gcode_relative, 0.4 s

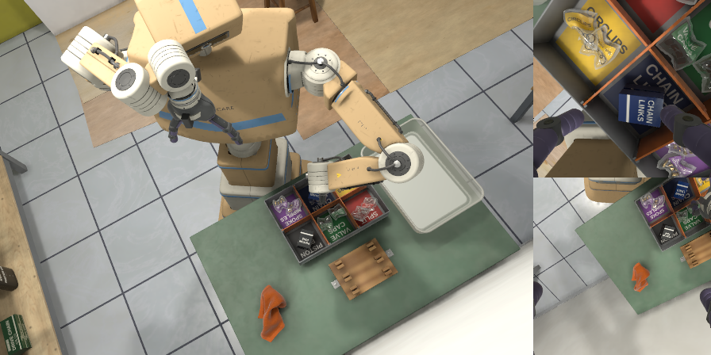R 255 42 617, 9 0 -100, 0 100 0, 126, tips 0 -74 146, 0 74 147. L 164 297 127, -25 2 -97, 96 -11 -25, 63, tips 0 40 146, 0 -39 147. Base. Camera 659 330 1440, -36 -16 -92, -10 99 -13

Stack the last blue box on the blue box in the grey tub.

T1 G91 G1 X-1.6 Y2.2 Z0.4
T2 G91 G1 X-7.3 Y98.3 Z20.8 A0.9 B-6.0 C16.3 S63.5
